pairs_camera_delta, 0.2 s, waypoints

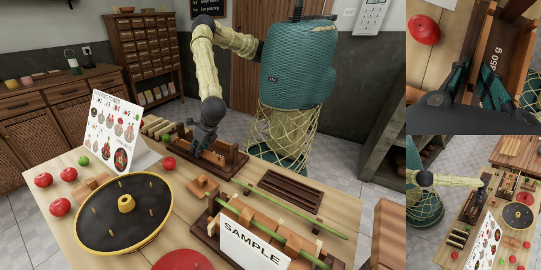R -20 61 798, -25 64 73, 64 -45 62, 28. Base. Camera 540, -5 -84 -54

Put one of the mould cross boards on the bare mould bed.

position x=-7 y=-50 z=-20 rotation rx=-0.1 ry=+0.0 rz=-0.1
